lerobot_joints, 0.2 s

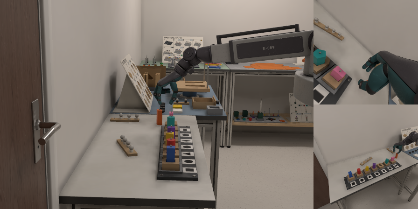R joints 27 80 67 27 -50 -45, 644 -214 123, 2 1 -100, 99 12 3, 33, tips 15 24 122, 24 72 123, 6 72 123, -8 31 77, -18 31 69. Torso joints 693. Base. Camera 626 1568 504, 3 -98 -22, -100 -3 2
{"j1.pos": 26.9, "j2.pos": 80.2, "j3.pos": 67.2, "j4.pos": 27.0, "j5.pos": -50.2, "j6.pos": -45.5, "grip.pos": 36, "thumb_x.pos": 14.9, "thumb_y.pos": 23.5, "thumb_z.pos": 121.7, "index_x.pos": 23.6, "index_y.pos": 72.0, "index_z.pos": 123.1, "middle_x.pos": 5.9, "middle_y.pos": 71.9, "middle_z.pos": 122.7, "ring_x.pos": -8.3, "ring_y.pos": 31.1, "ring_z.pos": 76.7, "little_x.pos": -17.9, "little_y.pos": 31.4, "little_z.pos": 68.6, "t1.pos": 692.8, "forward.pos": 0.0, "left.pos": 0.0, "turn_left.pos": 0.0}

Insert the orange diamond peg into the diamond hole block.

{"j1.pos": 30.1, "j2.pos": 81.2, "j3.pos": 112.4, "j4.pos": 28.9, "j5.pos": -54.9, "j6.pos": -51.9, "grip.pos": 36, "thumb_x.pos": 15.0, "thumb_y.pos": 23.1, "thumb_z.pos": 121.7, "index_x.pos": 23.6, "index_y.pos": 72.4, "index_z.pos": 123.2, "middle_x.pos": 5.9, "middle_y.pos": 72.1, "middle_z.pos": 122.6, "ring_x.pos": -8.4, "ring_y.pos": 31.1, "ring_z.pos": 77.6, "little_x.pos": -17.8, "little_y.pos": 32.4, "little_z.pos": 70.6, "t1.pos": 692.8, "forward.pos": -0.1, "left.pos": 0.0, "turn_left.pos": 0.0}
